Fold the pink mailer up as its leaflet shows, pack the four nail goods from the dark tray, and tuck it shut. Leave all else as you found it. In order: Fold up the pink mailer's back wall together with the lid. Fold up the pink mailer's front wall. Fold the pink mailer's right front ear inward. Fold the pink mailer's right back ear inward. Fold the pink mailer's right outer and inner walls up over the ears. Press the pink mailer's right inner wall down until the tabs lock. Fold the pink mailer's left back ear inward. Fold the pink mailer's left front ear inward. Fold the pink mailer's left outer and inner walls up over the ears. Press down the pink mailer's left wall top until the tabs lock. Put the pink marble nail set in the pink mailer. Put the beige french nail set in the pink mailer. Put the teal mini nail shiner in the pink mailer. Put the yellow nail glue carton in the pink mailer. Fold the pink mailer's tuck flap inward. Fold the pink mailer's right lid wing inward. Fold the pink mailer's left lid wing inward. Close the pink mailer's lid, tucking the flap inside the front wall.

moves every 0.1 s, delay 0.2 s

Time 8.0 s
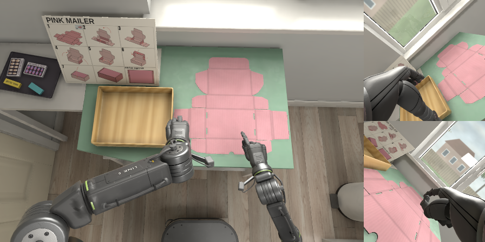C574 R566735295498588547487454588000t528565579i524592602m505534554r492532550l481531546e605740196 L507688294500600500499500400081t513510603i518411604m503410605r489410602l476412586e440632236

B528444495
B526447496
B523454496
B518464497
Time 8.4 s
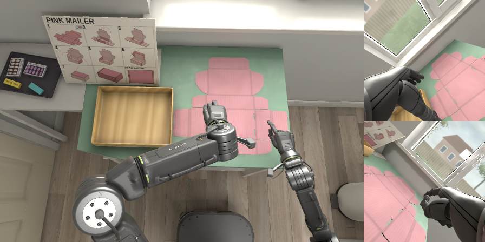C574 R591735306498589546488454588000t528565579i524592602m505534554r492532550l481531546e628740206 L532688305500600500498500400081t513510603i518411604m503410605r489410602l476412586e463631248

B512477498
hold
hold
hold
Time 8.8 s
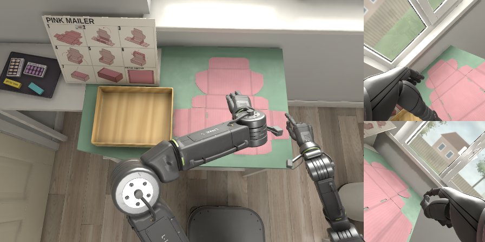C574 R604735311498589546489454588000t528565579i524592602m505534554r492532550l481531546e639740211 L545688310500600500497500400081t513510603i518411604m503410605r489410602l476412586e474631253

hold
hold
hold
hold
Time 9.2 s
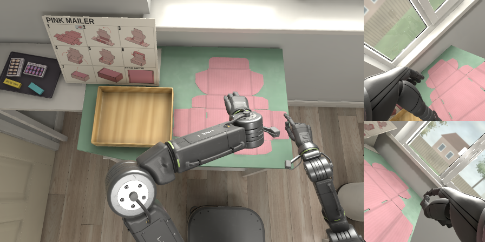C574 R602735310499589547489454588000t528565579i524592602m505534554r492532550l481531546e639740210 L543688310500600500497500400081t513510603i518411604m503410605r489410602l476412586e474631253

hold
hold
hold
hold
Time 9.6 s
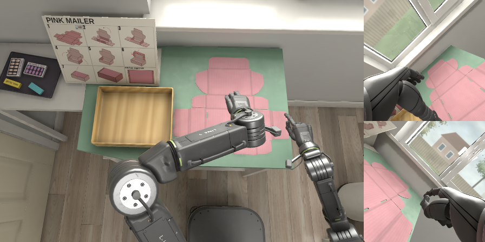C574 R602735310499588547489454588000t528565579i524592602m505534554r492532550l481531546e639740210 L543688310500600500497500400081t513510603i518411604m503410605r489410602l476412586e474631253

Lt501500500
Lt517490502i501494498m500497500r500499500
Lt542465496i502486493m500488497r499493497l499498499
Lt549440481i504473482m500476492r498487494l496495497
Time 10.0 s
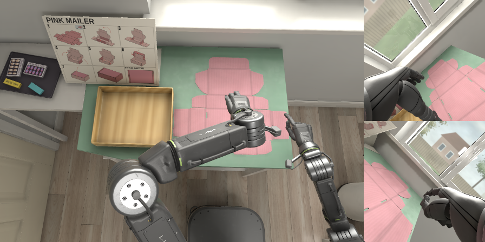C574 R602735310498589547489454588000t528565579i524592602m505534554r492532550l481531546e639740210 L543688310500600500497500400081t517509604i518410604m503410605r489410602l476412586e474631253

Lt529425465i504475482m500469485r497475486l493490492
Lt496433462m500477487r497479487l492489490
Lt482458475r498484487l494490489
Lt485482490i500499498m500496496
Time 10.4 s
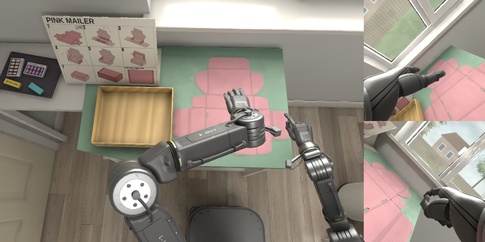C574 R602735310498589547489454588000t528565579i524592602m505534554r492532550l481531546e639740210 L543688310500600500497500400039t565432573i522384586m503378592r487386590l470404580e474631253

Lt494497501i501502502m500508506r499499498
Lt494506509i501510509m501549516r501525515l500506504
Lt489512513i502518513m501585494r504570511l505540513
Lt482516512i502516511m501578459r506585476l513566493
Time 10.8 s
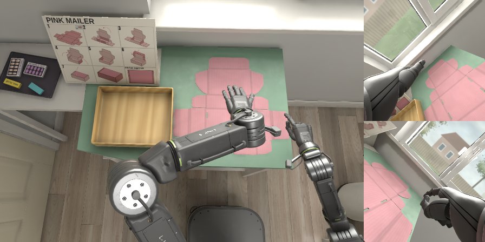C574 R602735310498589547489454588000t528565579i524592602m505534554r492532550l481531546e639740210 L543688310500600500497500400016t549417567i523387589m503390599r486386589l467401576e474631253

Lt483513507i501512507m500542453r505560452l513559465
Lt488506501l512527458
Lt496503500i500503501m500501492l504504475
Lt499503501m500500494r500500495l500500493
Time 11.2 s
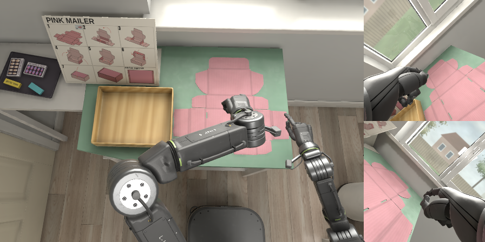C574 R602735310498589547489454588000t528565579i524592602m505534554r492532550l481531546e639740210 L543688310500600500497500400000t529432579i524404601m504467560r492470556l482469554e474631253

Li500502500m500499495r500499496l500500498
L501501498500501500500i500503501
L505504497500503500500e500507505
L510508496500506499500e499514508
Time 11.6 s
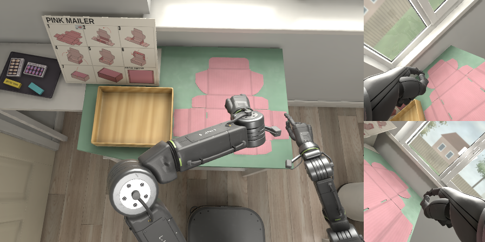C574 R602735310498589547489454588000t528565579i524592602m505534554r492532550l481531546e639740210 L543688310500600500497500400000t528434579i524407601m504466554r492469550l481469546e474631253

L515513495499509499500e499523513
L520518494499512498500e498533516
L523521492500515497500e497542518
L525523491501516495500e495551518
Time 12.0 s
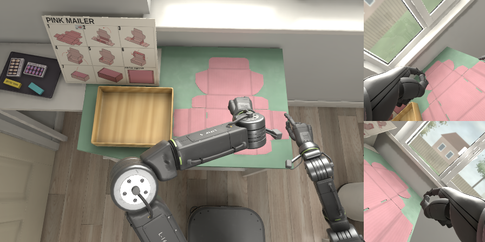C574 R602735310498589547489454588000t528565579i524592602m505534554r492532550l481531546e639740210 L547691309501600499489499401000t528435579i524408602m504466553r492468549l481469546e474637256

L525523491502517494500e494560517
L522523492503516492500e494567514
L517523494504515491500e493575509
Re500499501 L509522498505512491500e490580501
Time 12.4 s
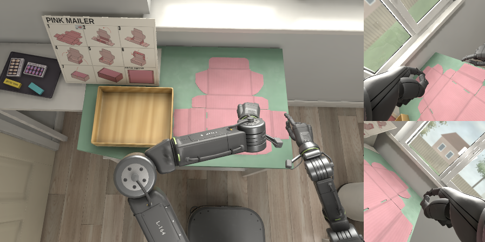C574 R602735310498589547489454588000t528565579i524592602m505534554r492532550l481531546e639740211 L555698306506600500471501404000t528435579i524408602m504466553r492468549l481469546e473654262

L500522502507508491500e488584493
L489523505508504491500e488584484
L476525509509499492500e487583475
L463528511509495495500e487578467
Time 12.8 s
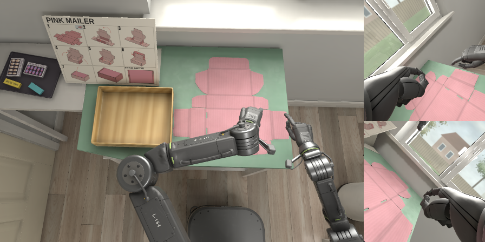C574 R602735310498589546489454588000t528565579i524592602m505534554r492532550l481531546e639740210 L557705307515599504461510408000t528435579i524408602m504466553r492468549l481469546e470678261

L451531512508491498500e487574459
L441535510508487502500e487567453
L433537507507485505500e487559449
L428538502506484508500e488551448
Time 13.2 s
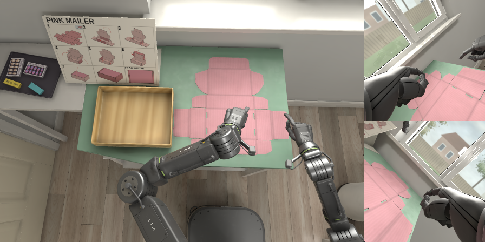C574 R602735310498589546489454588000t528565579i524592602m505534554r492532550l481531546e639740210 L545714311519597514468519407000t528435579i524408602m504466553r492468549l481469546e465701250

L426537498504484510500e489542448
L428535493502484512500e490534451
L432531490501485513500e491526455
L440526488500487512500e493519461
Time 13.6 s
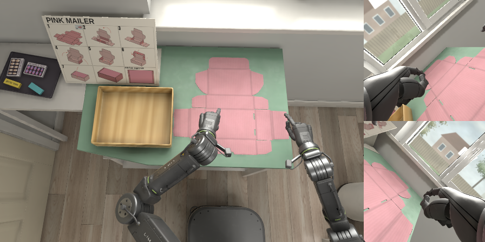C574 R602735310498589547489454588000t528565579i524592602m505534554r492532550l481531546e639740211 L523725312509597521482522404000t528435579i524408602m504466553r492468549l481469546e461716234

L450520488500489511500e495514468
L461515490500492509500e496509475
L474510492500495507500e498506484
hold
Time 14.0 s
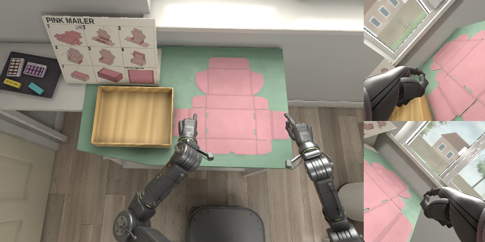C574 R602735310498589547489454588000t528565579i524592602m505534554r492532550l481531546e639740211 L505732309495598522492521403000t528435579i524408602m504466553r492468549l481469546e458721223

hold
L499500499500499501500
L500499499
hold
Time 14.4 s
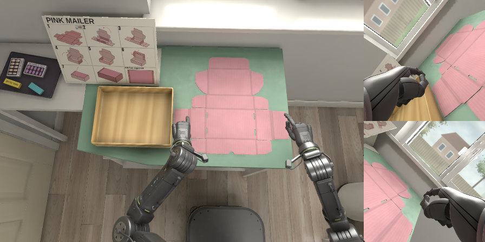C574 R602735310499589547489454588000t528565579i524592602m505534554r492532550l481531546e639740211 L501734308491597521493521402000t528435579i524408602m504466553r492468549l481469546e458722221

hold
hold
hold
L501498499
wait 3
R501514512495500500500 L501515515
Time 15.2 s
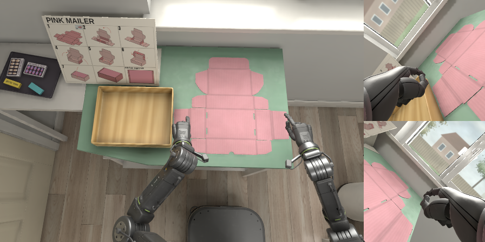C574 R602735310499589547489454588000t528565579i524592602m505534554r492532550l481531546e639740211 L501734308491597521493521402000t528435579i524408602m504466553r492468549l481469546e458722221

R502529526490500500500 L502530532
R503541538485500500500 L503544546
R504546543484500501500 L504549552
R504547544483500501500 L504550553
